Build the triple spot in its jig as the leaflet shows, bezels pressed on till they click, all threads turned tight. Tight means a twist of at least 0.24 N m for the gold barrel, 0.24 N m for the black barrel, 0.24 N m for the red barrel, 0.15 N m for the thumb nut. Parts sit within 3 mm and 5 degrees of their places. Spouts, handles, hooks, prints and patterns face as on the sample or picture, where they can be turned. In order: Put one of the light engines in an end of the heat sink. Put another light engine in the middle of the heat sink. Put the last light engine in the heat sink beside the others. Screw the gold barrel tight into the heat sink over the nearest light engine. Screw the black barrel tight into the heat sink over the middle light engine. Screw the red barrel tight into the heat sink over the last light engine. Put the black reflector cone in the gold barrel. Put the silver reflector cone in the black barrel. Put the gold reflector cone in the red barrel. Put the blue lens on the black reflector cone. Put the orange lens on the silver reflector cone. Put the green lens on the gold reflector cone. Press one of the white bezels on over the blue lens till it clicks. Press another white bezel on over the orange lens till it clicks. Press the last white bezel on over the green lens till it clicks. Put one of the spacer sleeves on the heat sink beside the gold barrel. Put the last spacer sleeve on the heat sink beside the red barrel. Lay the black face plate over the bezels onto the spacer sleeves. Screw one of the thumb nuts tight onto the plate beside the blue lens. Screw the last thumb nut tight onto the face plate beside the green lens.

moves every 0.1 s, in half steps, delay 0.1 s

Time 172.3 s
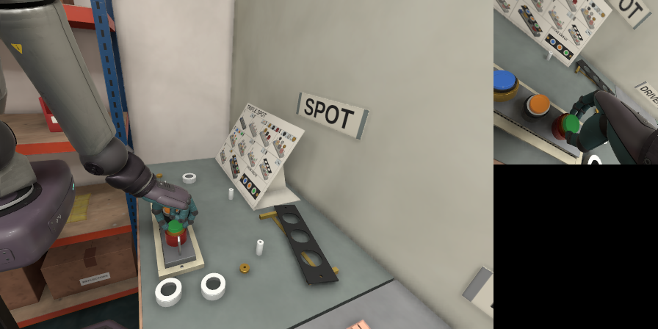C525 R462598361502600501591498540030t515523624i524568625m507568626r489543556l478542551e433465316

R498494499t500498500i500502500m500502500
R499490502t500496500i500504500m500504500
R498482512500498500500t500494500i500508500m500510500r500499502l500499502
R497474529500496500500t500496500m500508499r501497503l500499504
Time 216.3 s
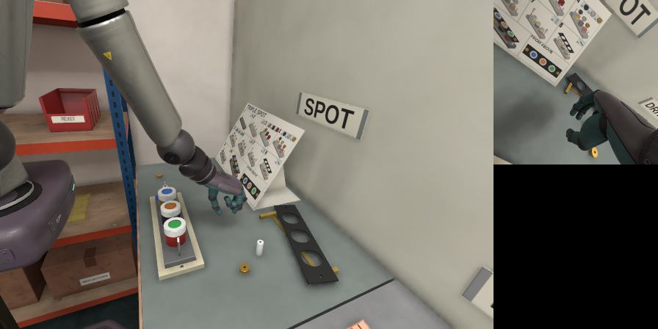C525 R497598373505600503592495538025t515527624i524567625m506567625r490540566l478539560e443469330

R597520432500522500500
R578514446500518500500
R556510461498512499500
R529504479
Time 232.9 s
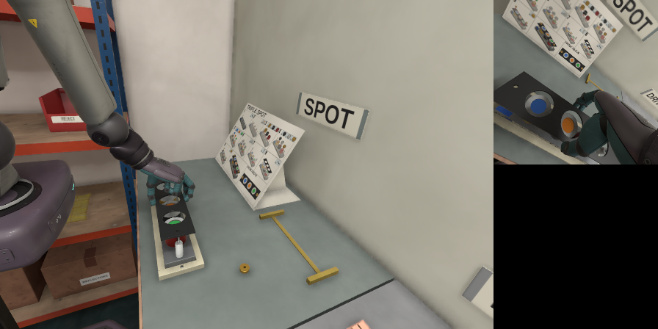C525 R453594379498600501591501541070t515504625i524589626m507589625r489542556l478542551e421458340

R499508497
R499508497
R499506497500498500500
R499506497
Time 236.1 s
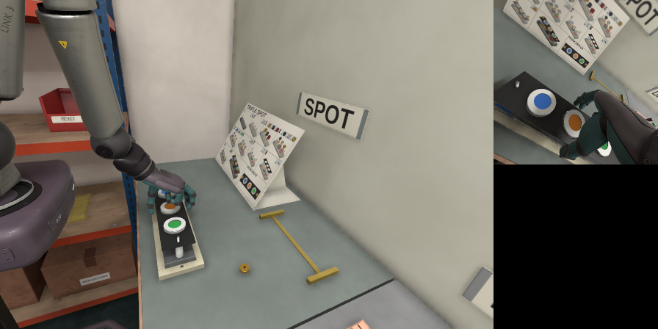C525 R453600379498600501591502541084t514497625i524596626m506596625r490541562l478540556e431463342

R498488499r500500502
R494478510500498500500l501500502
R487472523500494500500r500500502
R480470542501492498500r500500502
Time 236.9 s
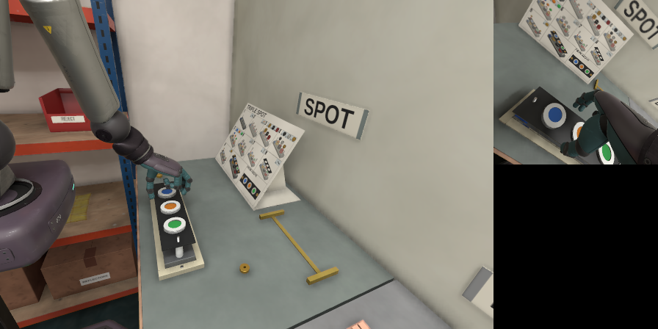C525 R448593392498600500588501548064t515507625i524586626m506585625r490541566l479539559e420459346

R467492571500488500500t500510500i500489500m500488500
R467496571500490500500t500510500i500488500m500489500
R466498573503490499500t500509500i500494500m500495500
R466500573503490499500t500499500m500499500
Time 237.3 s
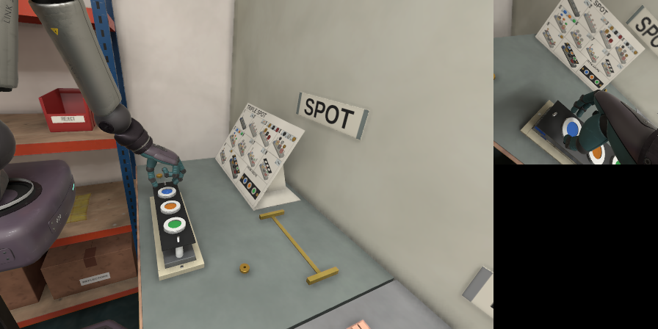C525 R442592404499600500585501553039t515519625i524572626m506572625r490541566l479539559e419460352

R465502570501490498500t500506499i499495499m500495499r500500499
R465504570500492500500t500504500i500498500m500498500r500499500
R465508570500492500500t501510498i500495499m500496499r500500499
R465512570500492500500t500501500i500501500m500501500r500500501e519524546
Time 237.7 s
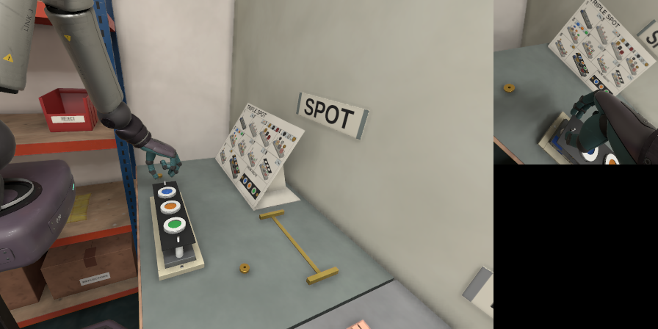C525 R436593417499600500582501558030t515524624i524569625m506569625r490540566l479539559e420462359

R465512568500492500500e520528548
R465514568500492500500m500502501
R465516568501492498500
R465518568501490498500
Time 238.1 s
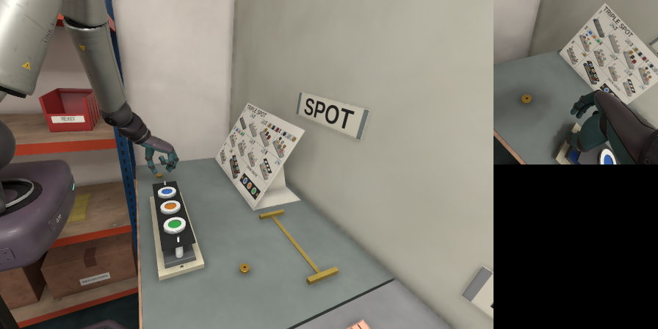C525 R431596429499600500579501562033t515523624i523570625m506571625r490540566l479539559e423467368

R465520568501490498500
R465520568502492501500
R465520568502492501500
R466520566502492501500
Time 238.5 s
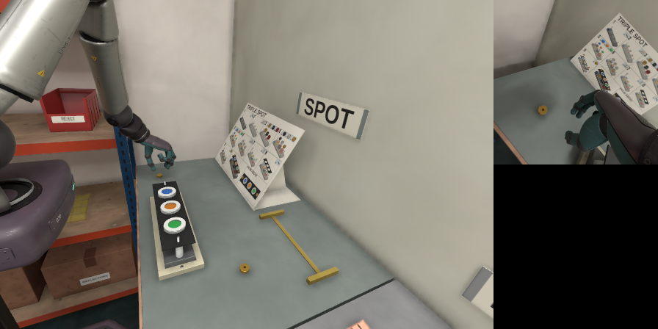C525 R425600441499600500575500566033t515523624i523570625m506571625r490540566l479539559e424473377

R467520564501492498500
R470518555501494498500
R475514544500494500500
R486506525
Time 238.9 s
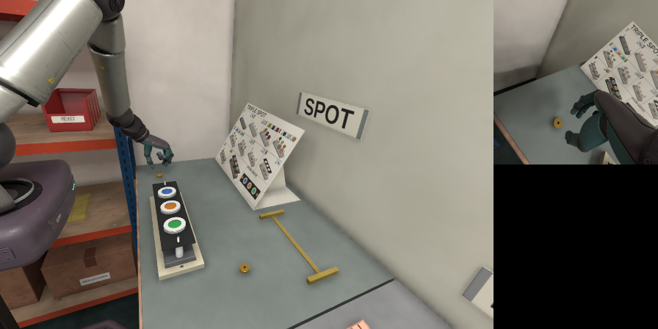C525 R420603451500600500573500569033t515523624i523570625m506571625r490540566l479539559e424478383

hold
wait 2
R499500497
hold
hold
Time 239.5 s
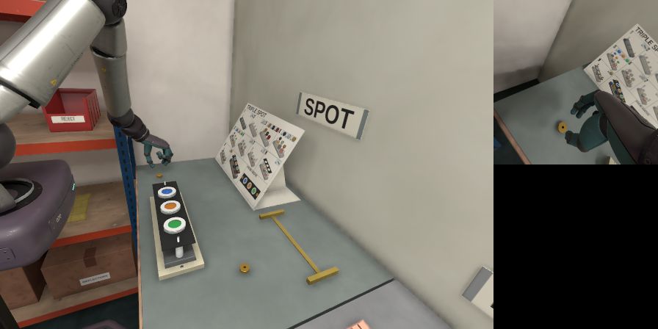C525 R419603453500600500572500569033t515523624i523570625m506571625r490540566l479539559e424480386

R499510497
R499522497
R499540497
R499550497
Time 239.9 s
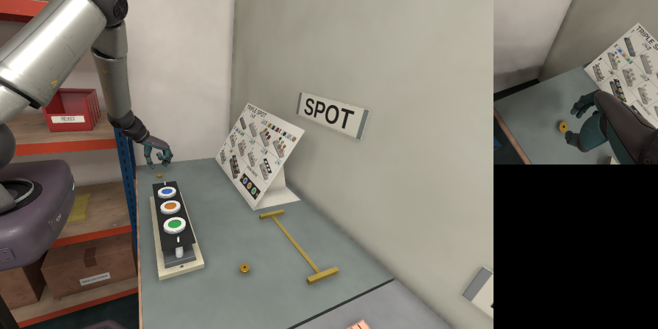C525 R419606453499600500572500569033t515523624i523570625m506571625r490540566l479539559e424482388

R497550497
R497542497t500505500i500496500m500495500
R499526497
R501514498t500505500i500496500m500495500
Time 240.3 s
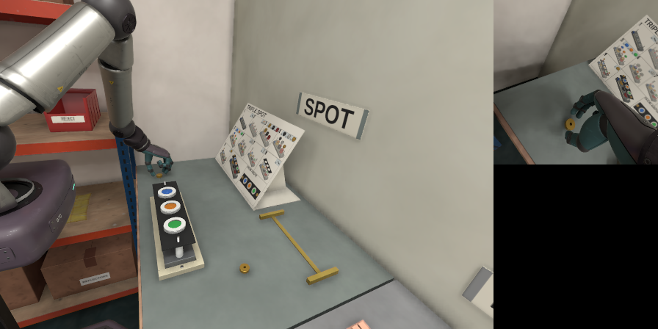C525 R419614453500600500572501570028t515526624i523568625m506568626r490540566l479539559e425487392

Rt500504500i500496500m500495500
R499502497t500504500i500496500m500495500
R499500497t500504500i500496500m500494500
Rt500501500i500499500m500499500
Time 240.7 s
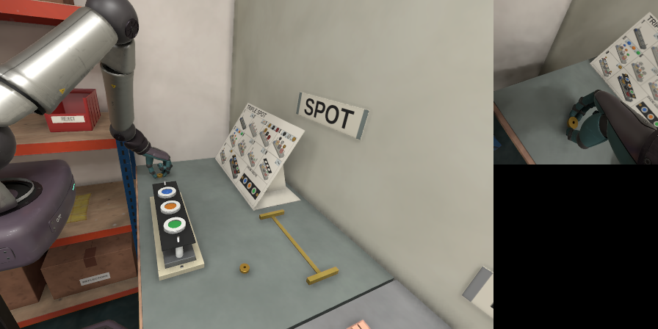C525 R419615453500600500572500569019t515529625i523564625m506563626r490540566l479539559e426488393

Rt500506498i500498499m500497498r500500499
R500496496t501512496i499496498m500495497r500500497l500500498
R506482485501496498500t501515495i499494498m500494497l501500497
R511464470501490498500t501513496r500500497
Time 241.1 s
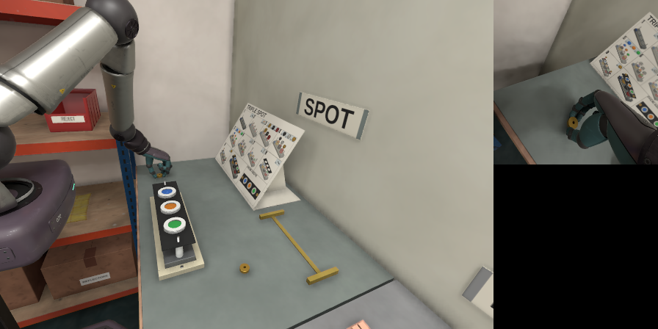C525 R419615453500600500572500569017t516531624i523563625m507562625r490540564l479539558e426487392

R527446442500480500500i499493498m499493497r500500497l501501497
R538438416500472500500r500500497
R548434396500468500500r500500497l500500498
R551436389500468500500r500501497l500500498
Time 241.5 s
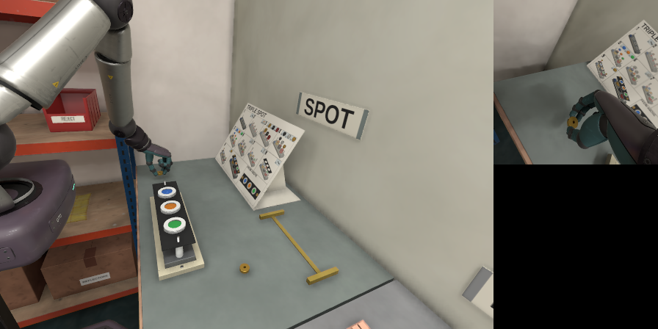C525 R424607443500600500563500578016t516531624i523564625m506562625r490540561l479540555e428476379

R552436387499470502500
R552440387499470502500r500501497l500501498
R549446390500472500500
R546456398500474500500
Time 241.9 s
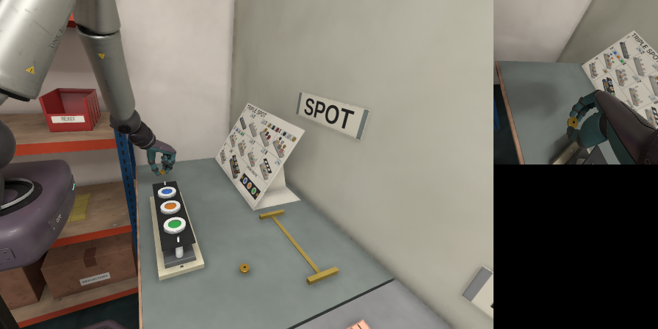C525 R433596424500600500548500588016t516531624i523564625m506562625r490541557l479540552e429465356

R537470416500478500500t500512496r500501499l500501499
R528482438500484500500
R516492463
R506496483500496500500r499502499
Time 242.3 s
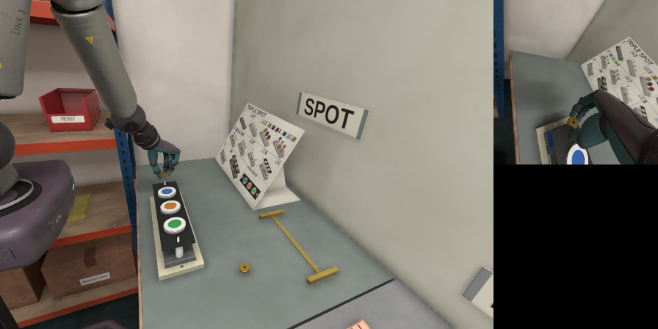C525 R439591411500600500537500593016t515531624i523563625m506562625r490542556l478542551e431463340

hold
hold
hold
hold
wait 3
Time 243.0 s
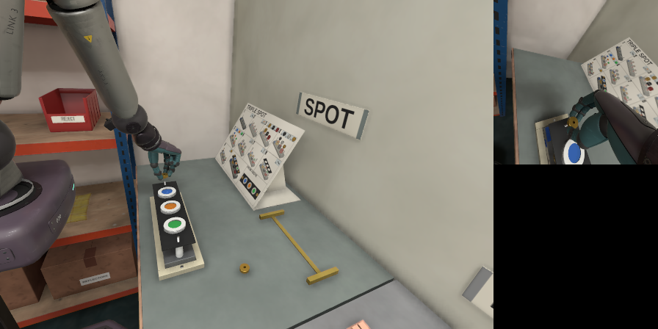C525 R439591410500600500536500593016t515531624i523563625m506562625r490543556l478542551e431463339

R498502499
R499506497
R499510497
R499512497e518510503
R499512497e518510503
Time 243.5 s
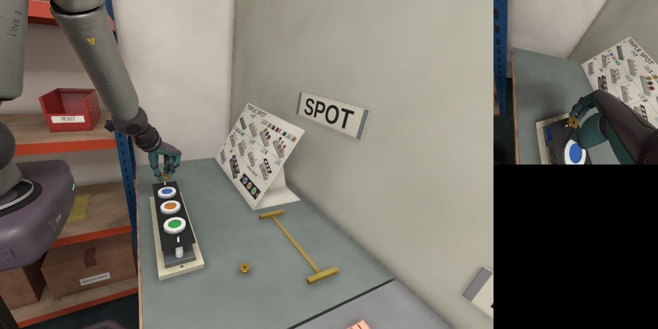C525 R439593410500600500536500593016t515531624i523563625m506562625r490543556l478542551e433464340

R499510497e516510504
R499510497e515510506
R499510497e515510506
R498510499e515510506
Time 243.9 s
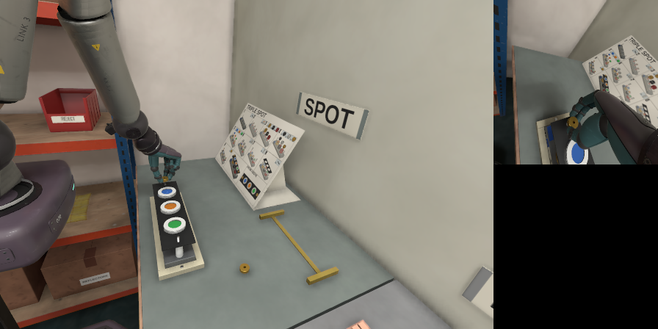C525 R439595410500600500536500593016t515531624i523563625m506562625r490543556l478542551e436465341

R499510497e515510506
R499510497e513510505
Re509506504
hold
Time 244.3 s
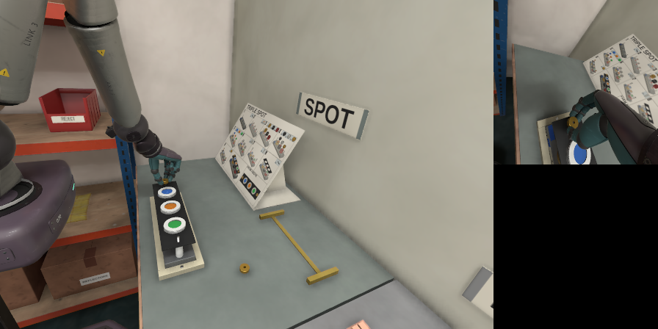C525 R439597410500600500536500593016t515531624i523563625m506562625r490543556l478542551e438467342

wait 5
R497498497
hold
hold
hold
R497498497499506502500
R497498497499536502500
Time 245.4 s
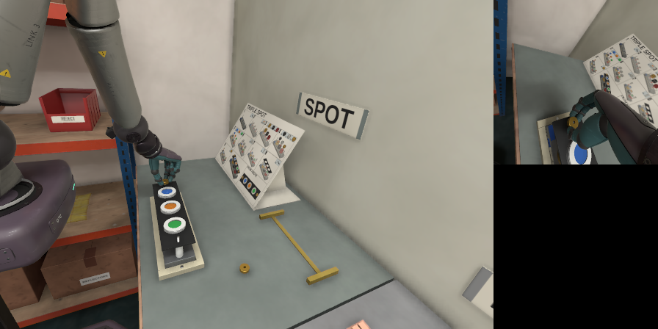C525 R439597410500600500536500593016t515531624i523563625m506562625r490543556l478542551e438467342

R497498497500572500500e444482568
R498498499498598499500
R499498497498608499500e442494585
R499498497498612499500
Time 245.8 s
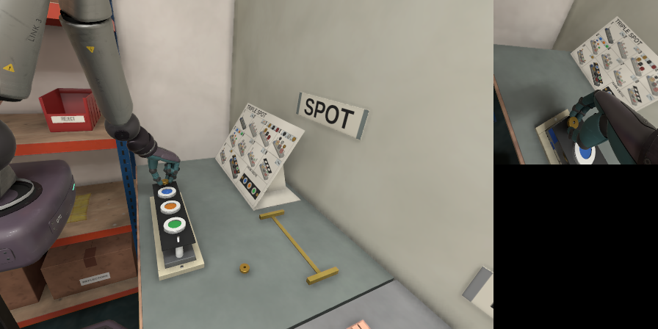C525 R439597410499600500570501572016t514531624i523563625m506562625r490543556l478542551e429464354

R500498496499612497500
R498498495498612499500
R498498495498606499500t501510498i499495499m500495499
R496498494498576499500t500503500i500498500m500498500
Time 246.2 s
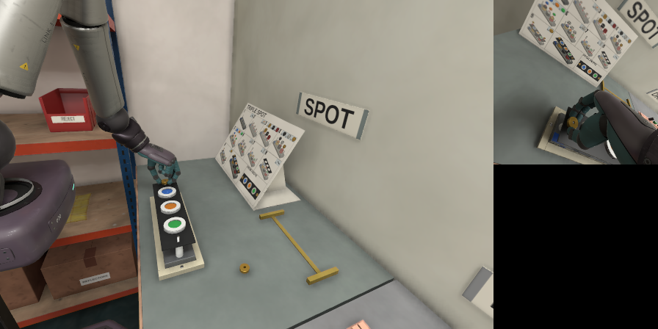C525 R439597410500600501599500515016t514531624i523563625m506562625r490543556l478542551e426467365

R498496495t500499500i500501500m500501500
R501496496t500497499i500503499m500503499
R507496498t500495499i500505499m500505499
R511498500500500500500t500484500i500516500m500517500r500498504l500499504
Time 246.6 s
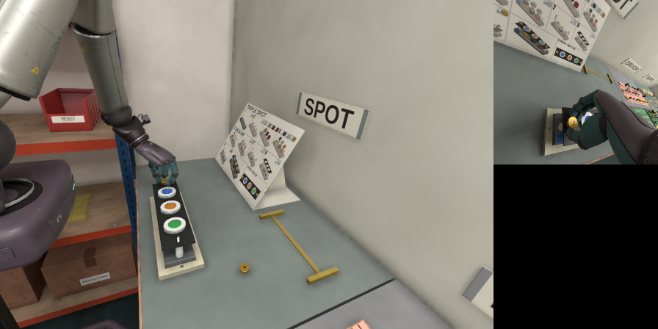C525 R439596410500600500599500490021t514528624i523565625m506564625r490543556l478542551e426468368

R513498501i500514501r500499503l500499503
R511500498r500498506l501498506
R513498499r500499504l501499503
R521498508500494500500r500500504l500500503
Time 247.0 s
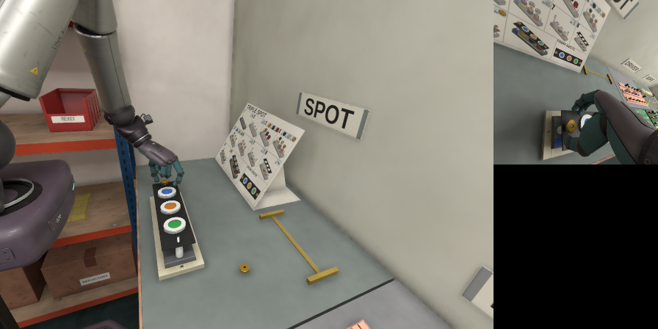C525 R442596410500600500599500489051t514514624i523580625m506580625r490541561l478540556e427469367

R530498518500488500500t501500501r500500502l500500502
R533500519500482500500r500500502
R533500515500480500500r500500502l501500501
R531498503501480498500l501500501
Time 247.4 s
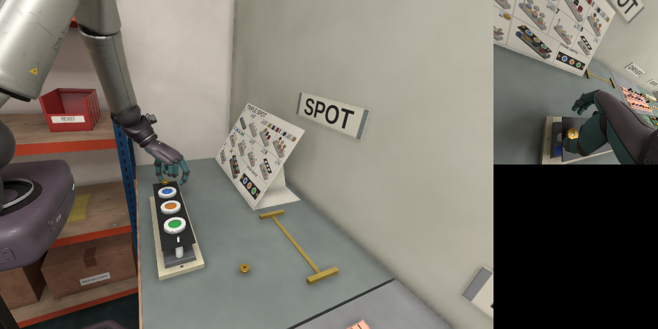C525 R446596413500600499600500497056t515509625i523580625m506580625r490541564l478539558e429469366

R530498494501482498500t499506500r500499501
R524498481501482498500t498507499
R514500473500482500500t494508499
R501500468500480500500t492506499
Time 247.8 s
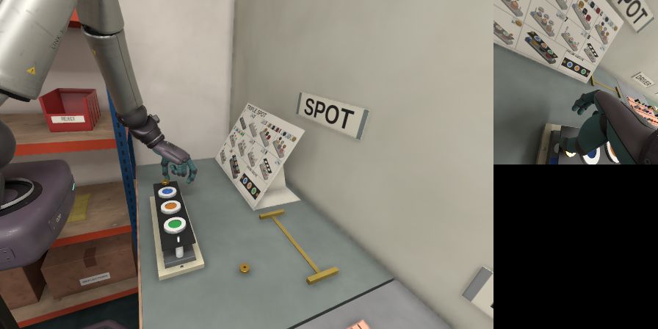C525 R451596413500600500600500507052t522513624i523580625m506580625r490540566l479539559e429468363

R489500468500480500500t490502500
R476500478500478500500t492497500
R468500488500480500500t495495500
R465500502500480500500t498493500
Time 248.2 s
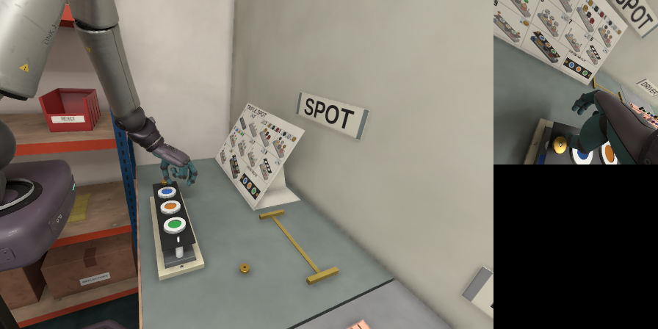C525 R449596409500600500598500519045t512521624i523580625m506580625r490540566l479539559e428466361

R467500513500480500500t501492501
R475500525502480501500t502492501
R486500531502482501500t504494501
R498498533502482501500t506497500
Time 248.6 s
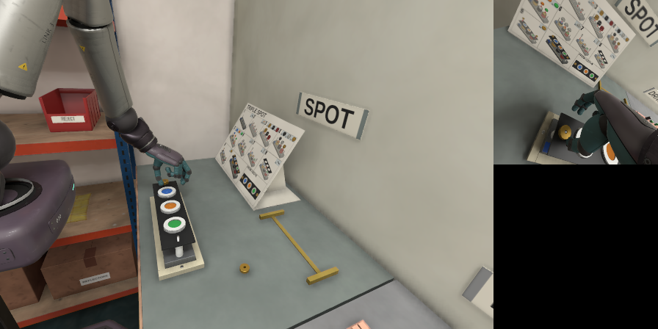C525 R445597411500600500595500530054t509512624i523580625m506580625r490540566l479539559e427466361

R509498531500482500500t507500500
R519498524500482500500t506503500
R527500514501482498500t504505500
R530500501500482500500t502507500
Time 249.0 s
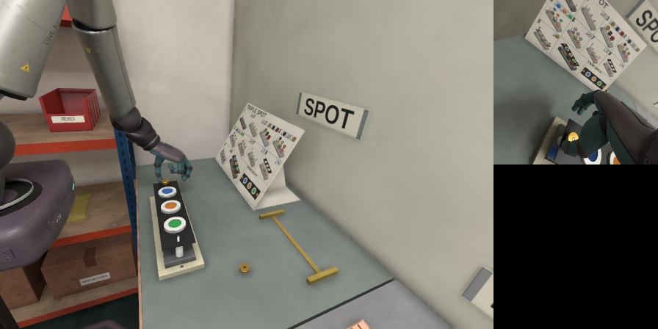C525 R446597417500600500591500541059t517506624i523580625m506580625r490540566l479539559e429467362

R528500487500482500500t499509500
R519500477500480500500t497507500
R510500469501480498500t492508500
R497500464500480500500t491504500
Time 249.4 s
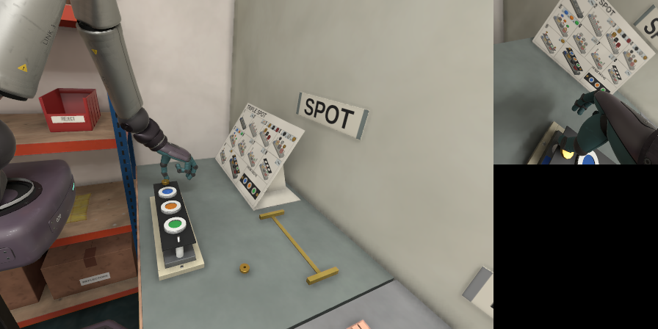C525 R450597417500600500586500550050t526516624i523580625m506580625r490540566l479539559e430466358

R484500468500480500500t489498500
R470500478500480500500t491494500
R463502490500480500500t493490501
R463502503500480500500t498490501
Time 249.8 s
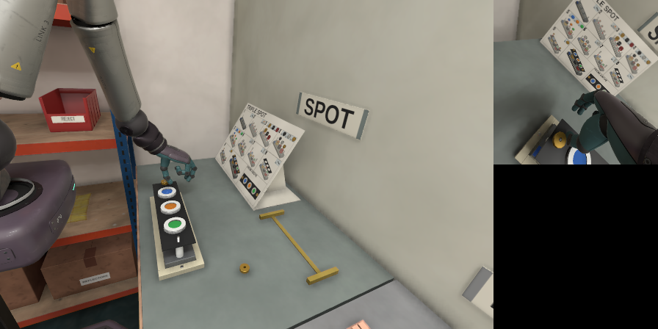C525 R448597412500600500580500560044t511521623i523580625m506580625r490540566l479539559e430465355

R466502515500482500500t502491501
R475500525500482500500t504494500
R486500531500482500500t506496500e510508506
R499498532500482500500t507500500
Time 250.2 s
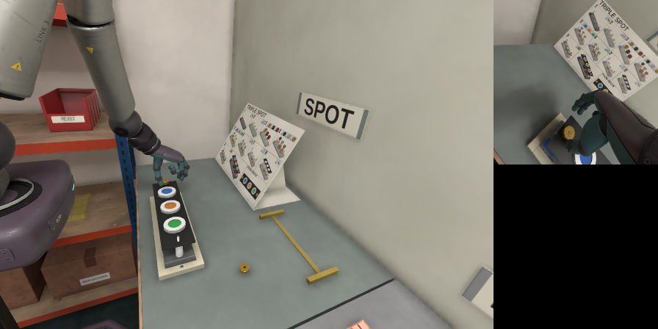C525 R443597415500600500573500568057t508508624i523580625m506580625r490540566l479539559e430466356

R510498530502482501500t507503501
R518498526t505506501
R523498524t503508500
R520498516500498500500t500509500
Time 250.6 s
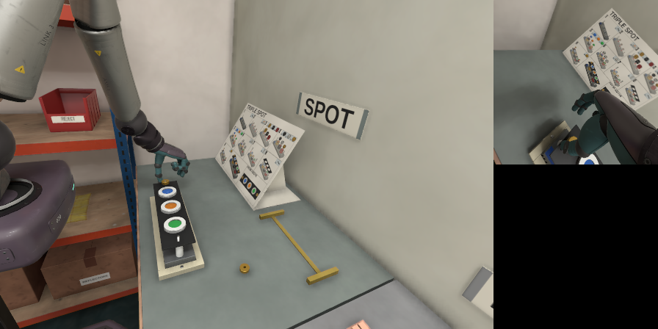C525 R444597420500600500566500575058t518507625i523580625m506580625r490540566l479539559e432467357

Rt498508500
Rt497503500
Rt498500500
Rt498498500
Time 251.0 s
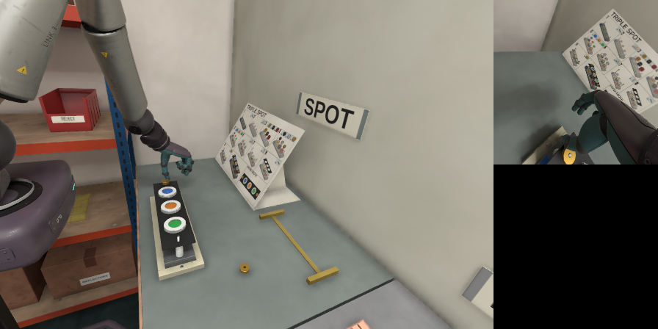C525 R446597422500600500566500575051t516514625i523580625m506580625r490540566l479539559e432468357

hold
R502500494
R504500489
R508500486
R508498484
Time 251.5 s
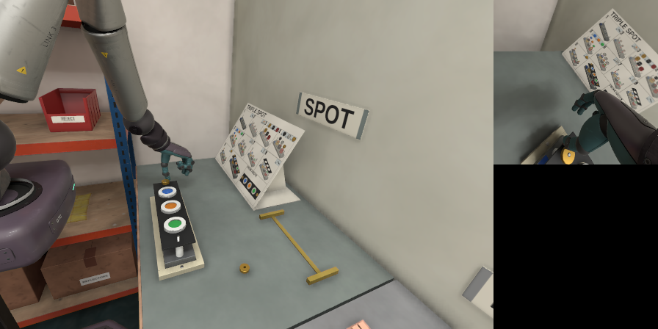C525 R446597421500600500566500575051t517515625i523580625m506580625r490540566l479539559e433468357

R508498486
R506500483t497497500
R506500483
R505500482t496495500
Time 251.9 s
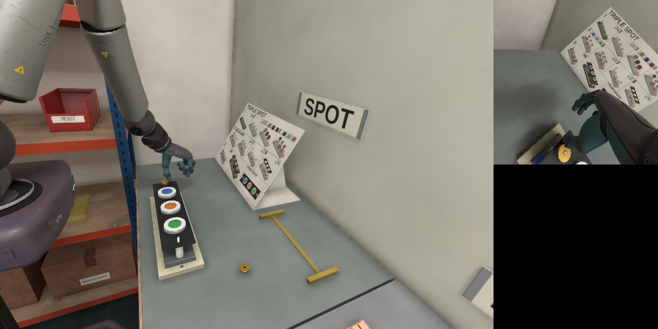C525 R448597419500600500566500575048t517517624i523580625m506580625r490540566l479539559e433467355

R503500482
R501500481t496492500
R499500480t497491500
R496500481t498490500
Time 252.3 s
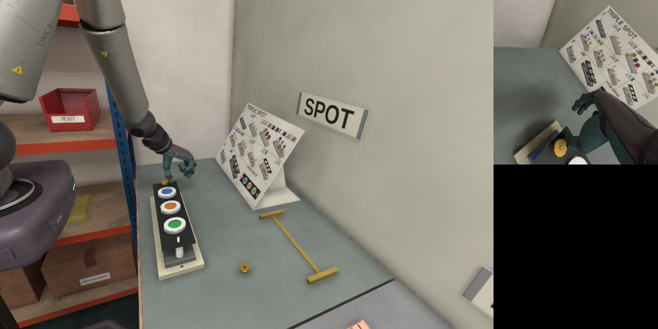C525 R449597417500600500566500575049t513517624i523580625m506580625r490540566l479539559e434467353

R492500482t500491500
R491500484t502492500
R489500485t503494500
R488500487t504496500
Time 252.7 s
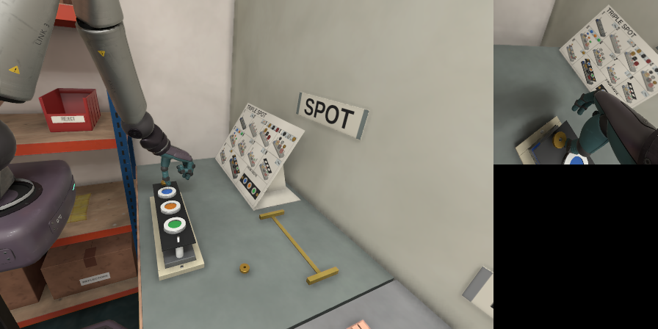C525 R448597414500600500566500575056t511510624i523580625m506580625r490540566l479539559e434467352

R487498489t504498500
R486498491t505499500
R485498494t504500500
R484498496t504501500
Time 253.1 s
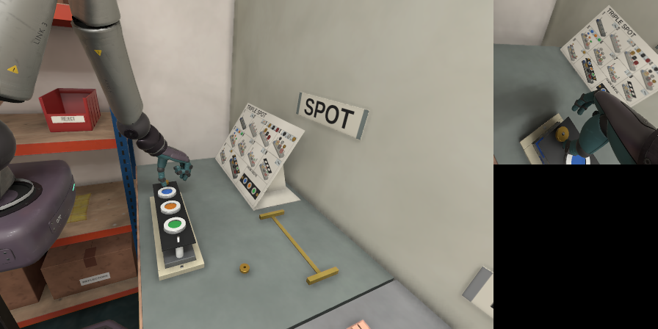C525 R446597413500600500566500575057t514509624i523580625m506580625r490540566l479539559e433466351

R484498498t503502500
R485498501t503503500
R486500503t503504500
R486500508t503504500
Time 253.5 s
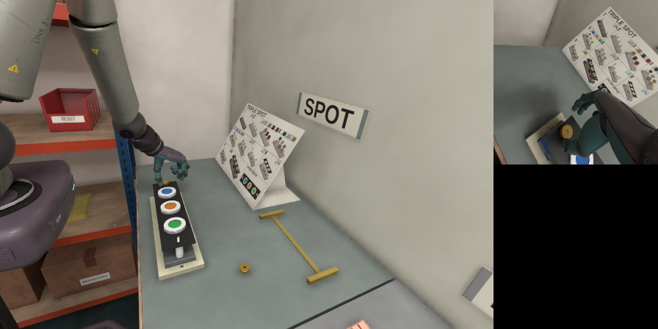C525 R443597413500600500566500575055t515510624i523580625m506580625r490540566l479539559e433466352

R488500508t503504500
R489498511t502504500
R494498510
R496498511t501505501
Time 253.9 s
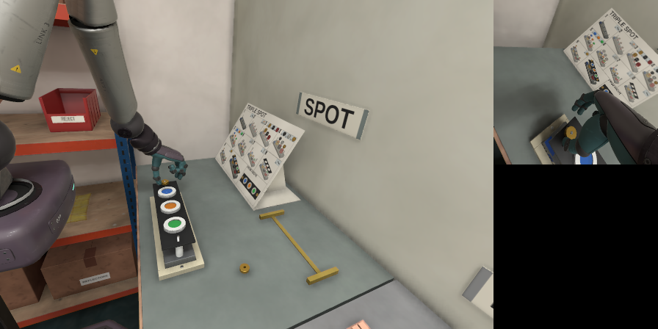C525 R442597415500600500566500575054t516511624i523580625m506580625r490540566l479539559e432466354

R498498512
R499498513t501505500
R504498512t500505500
R506498511
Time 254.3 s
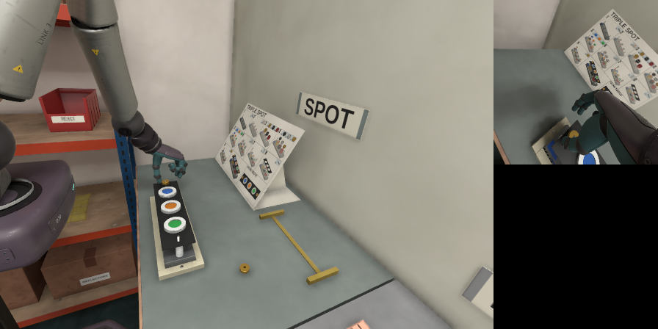C525 R442597417500600500566500575053t517513625i523580625m506580625r490540566l479539559e432467355

R509498510
R510500508t498505499
R512500507t497505499
R516498504t496504499
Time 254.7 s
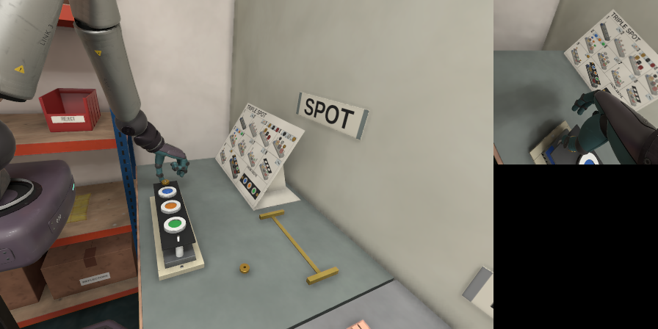C525 R443597420500600500566500575050t518516624i523580625m506580625r490540566l479539559e432467356

R515498501t495502500
R516498498t495501500
R515500493t494499500
R514500491t494498500
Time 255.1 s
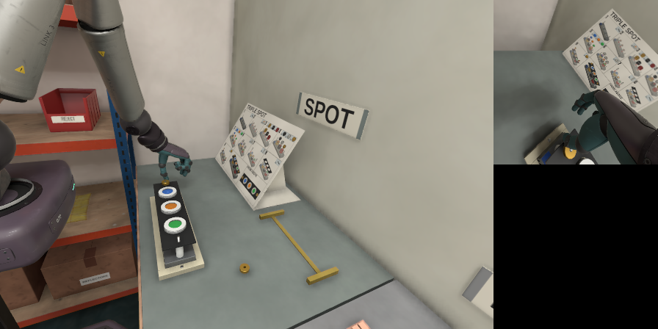C525 R445597420500600500566500575047t518518624i523580625m506580625r490540566l479539559e432467356

R513500488t493496500
R511500487t494494500
R510500485t495493500
R506500483t495492500
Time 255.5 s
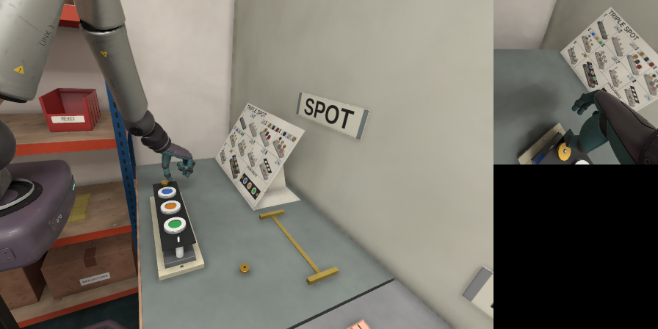C525 R448597419500600500566500575047t515518624i523580625m506580625r490540566l479539559e433467355

R503500482t496492500
R501500481t496491499
R497500480t497490500
R495500479t497488500
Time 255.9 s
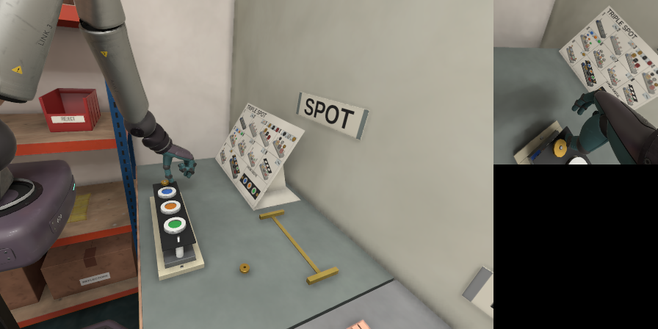C525 R449597417500600500566500575047t514519624i523580625m506580625r490540566l479539559e434467353

R491500477t498487500
R499498502500500500500t500490500
Rt503493500
hold
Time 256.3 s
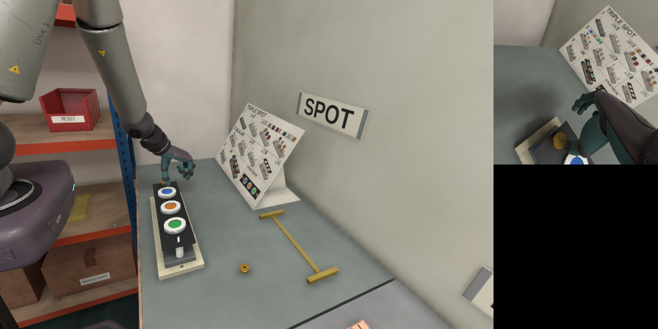C525 R449597416500600500566500575059t509506624i523580625m506580625r490540566l479539559e434467353

Rt505501500
Rt506504501
Rt507505501
R496496499t508506501
R496484499t508507500
R494474498502496501500t506508500i500495500m500495500
